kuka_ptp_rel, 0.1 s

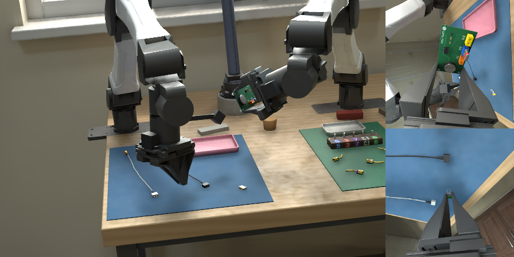R joints 12 35 76 64 95 62, 468 -188 841, 10 -7 -99, 76 65 3, 10. L joints 30 45 54 77 27 -3, 354 -39 954, -41 -79 -46, 32 35 -88, 45. Camera 1590 -248 1398, -93 7 -37, 11 99 -7

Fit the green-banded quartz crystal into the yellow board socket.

R: PTP_REL {A1 0.50, A2 -3.17, A3 3.08, A4 -0.61, A5 0.00, A6 -2.68}
R: GRIP(6.4)
L: GRIP(34.9)
